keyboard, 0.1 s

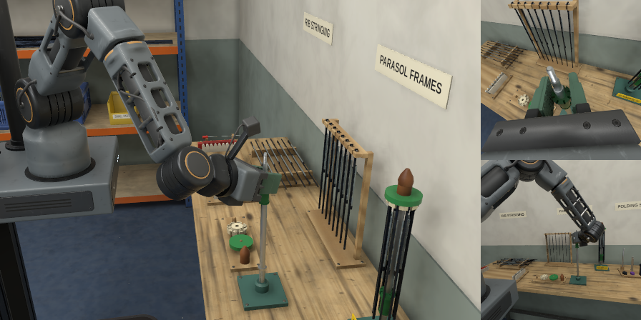R 51 392 786, 74 35 58, 62 -1 -78, 26. Camera 654, 0 41 91, 100 0 0

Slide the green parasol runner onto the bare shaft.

> f16 x25
